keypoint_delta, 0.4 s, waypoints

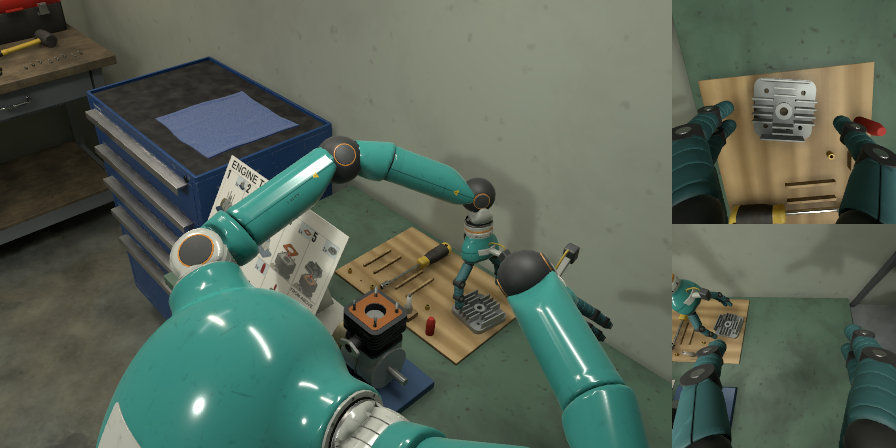R 368 711 728, 49 72 49, 71 0 -70, 126, tips 0 -75 146, 12 74 147, -12 74 147. L 326 938 1006, 14 97 -19, -84 1 -53, 111, tips 0 65 145, 12 -63 147, -12 -63 147. Base. Camera 1017, 0 60 80, 100 0 0

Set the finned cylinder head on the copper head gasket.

R500500500500500500500500500t500500500i500500500m500500500 L502541499494499498503499500t500500500i500500500m500500500 B500500500
